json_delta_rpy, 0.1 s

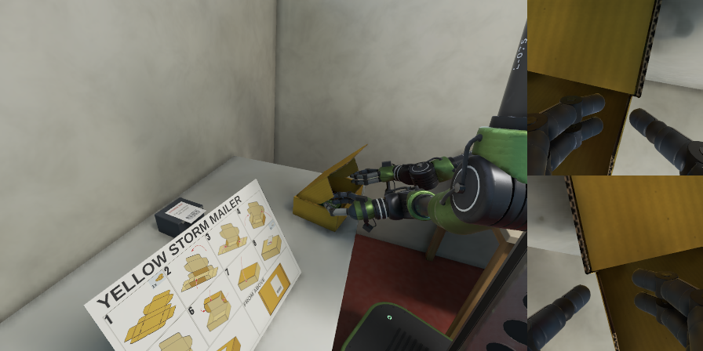R 426 -99 104, 86 39 -32, -37 92 13, 38, tips 0 -31 145, 12 23 146, -12 24 146. L 389 123 105, 95 -9 -31, 5 99 -13, 22, tips 0 22 145, 12 -18 146, -12 -18 146. Base. Camera 43 762 582, 64 -60 -48, -68 -73 0

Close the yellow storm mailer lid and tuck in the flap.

{"right": {"grip": 0.29}}
